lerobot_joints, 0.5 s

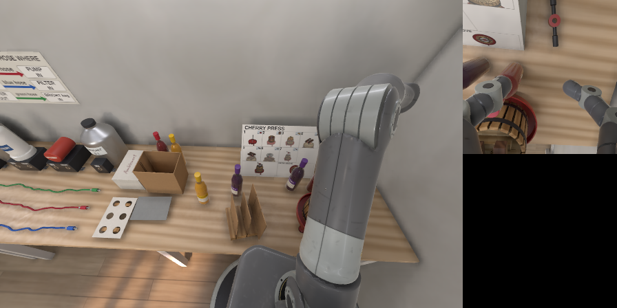R joints -20 36 -51 88 14 76 12, 663 -142 282, 14 2 -99, 33 -95 2, 64, tips 0 -48 176, 30 120 161, 0 40 178, -30 125 157. Torso joints 755. Base. Camera 13 182 840, 61 21 -76, 32 -95 0
{"j1.pos": -20.1, "j2.pos": 35.9, "j3.pos": -50.6, "j4.pos": 88.1, "j5.pos": 13.9, "j6.pos": 75.8, "j7.pos": 11.9, "grip.pos": 42, "thumb_x.pos": 0.0, "thumb_y.pos": -47.6, "thumb_z.pos": 175.7, "index_x.pos": 30.3, "index_y.pos": 120.5, "index_z.pos": 160.8, "middle_x.pos": 0.0, "middle_y.pos": 39.6, "middle_z.pos": 177.8, "ring_x.pos": -30.3, "ring_y.pos": 124.9, "ring_z.pos": 156.9, "t1.pos": 754.8, "forward.pos": 0.0, "left.pos": 0.0, "turn_left.pos": 0.0}

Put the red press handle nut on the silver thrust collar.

{"j1.pos": -8.5, "j2.pos": 50.4, "j3.pos": -41.6, "j4.pos": 71.8, "j5.pos": 23.2, "j6.pos": 74.8, "j7.pos": 1.6, "grip.pos": 41, "thumb_x.pos": 0.0, "thumb_y.pos": -44.6, "thumb_z.pos": 175.7, "index_x.pos": 30.3, "index_y.pos": 124.9, "index_z.pos": 156.4, "middle_x.pos": 0.0, "middle_y.pos": 41.8, "middle_z.pos": 178.2, "ring_x.pos": -30.3, "ring_y.pos": 125.6, "ring_z.pos": 156.8, "t1.pos": 754.5, "forward.pos": -0.1, "left.pos": 0.0, "turn_left.pos": 0.0}
